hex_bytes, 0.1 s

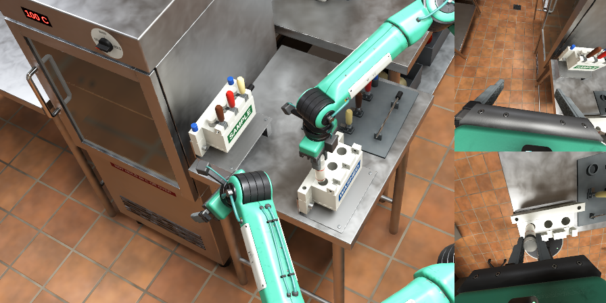R 39 1335 932, 0 100 0, 54 0 84, 25. L -214 1232 778, -49 77 42, 65 0 76, 110. Camera 2398, -12 80 59, 99 15 0

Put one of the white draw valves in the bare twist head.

7E980D828800800800FE3800801800800800800000
